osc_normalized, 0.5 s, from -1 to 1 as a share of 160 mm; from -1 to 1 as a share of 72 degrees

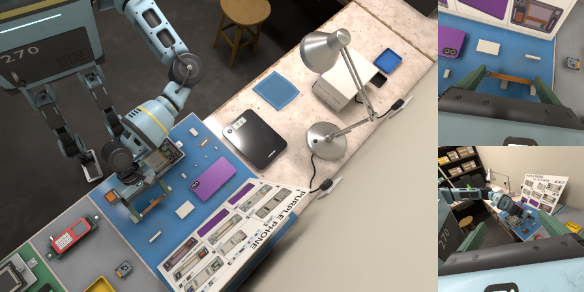R 376 -241 396, 29 92 -27, 95 -31 -2, 110. L 586 86 52, 62 15 -77, 24 -97 0, 101. Base. Camera 810 57 1027, -28 29 -91, 50 86 12

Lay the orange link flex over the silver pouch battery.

[0.000, 0.000, 0.000, 0.000, 0.000, 0.000, -1.00, -0.660, 0.279, -0.012, 0.002, 0.002, -0.010, -0.81, 0.000, 0.000, 0.000]
